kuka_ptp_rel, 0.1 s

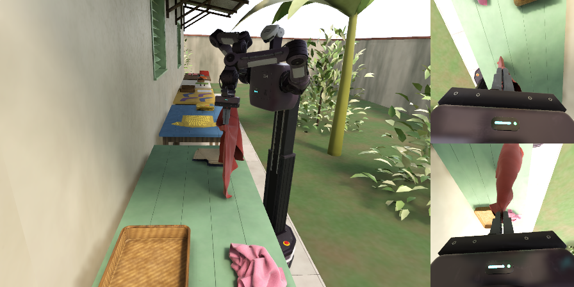R joints 143 25 -91 120 -69 32 -41, 362 28 1412, 28 24 -93, -84 53 -12, 4. L joints 131 32 -127 94 -75 26 6, 537 217 1275, 9 8 -99, 66 -76 0, 2. Torso joints 936. Base. Camera 1248 1240 1625, -51 -79 -35, -85 53 3

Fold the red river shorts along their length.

R: PTP_REL {A1 -0.62, A2 -0.15, A3 0.18, A4 0.40, A5 -0.15, A6 -0.76, A7 4.41}
R: GRIP(0.0)
L: PTP_REL {A1 0.23, A2 -0.33, A3 -0.15, A4 -0.10, A5 0.00, A6 -0.72, A7 0.09}
L: GRIP(3.3)
